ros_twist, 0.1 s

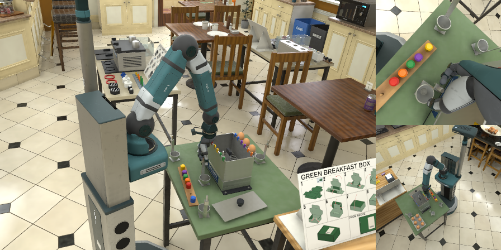R 364 -59 105, -23 -56 -80, 30 74 -60, 47, tips 15 34 125, 23 71 98, 4 120 123. Base. Camera -440 -996 1033, 51 69 -51, 82 -57 5

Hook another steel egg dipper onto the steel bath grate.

twist: {linear: {x: -0.003, y: -0.007, z: -0.026}, angular: {x: -0.02, y: -0.02, z: -0.05}}
gripper: {position: 0.047}
thumb: {thumb_x: 0.000, thumb_y: 0.000, thumb_z: 0.000}
index: {index_x: 0.000, index_y: 0.000, index_z: 0.000}
middle: {middle_x: 0.000, middle_y: 0.000, middle_z: 0.000}
cmd_vel: {linear: {x: 0.000, y: 0.000}, angular: {z: 0.00}}
